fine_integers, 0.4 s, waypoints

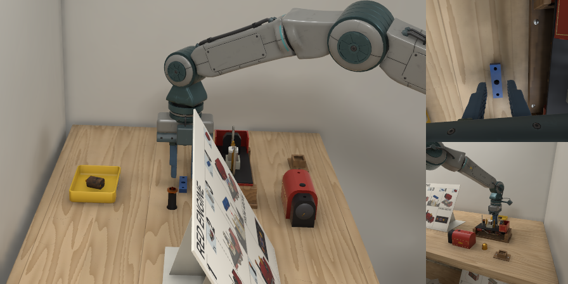R 552 -489 855, 0 0 -100, -95 32 0, 29. Camera 975 747 1499, -33 -85 -40, -94 34 5
55181,-48920,85543,-18301,25512,64,2909

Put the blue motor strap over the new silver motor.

55160,-49007,83426,-18186,25589,32,2909
